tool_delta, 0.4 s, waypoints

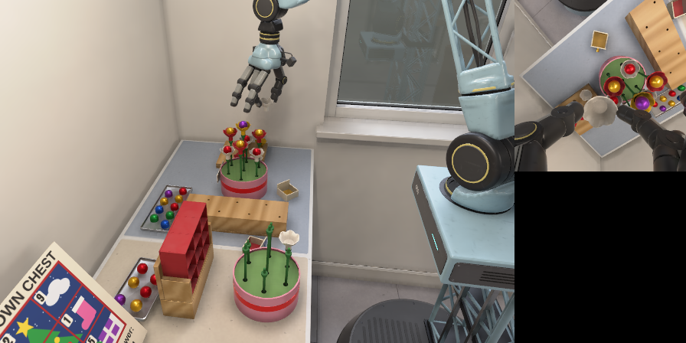R 32 462 1144, -3 100 -2, -73 -4 -68, 44, tips 0 -35 176, 30 110 167, 0 32 178, -30 110 167. Base. Camera 786, 0 54 84, 100 0 0

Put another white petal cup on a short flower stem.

R606614505499501492485t500502500i500500500m500495499r500500500 B500500500
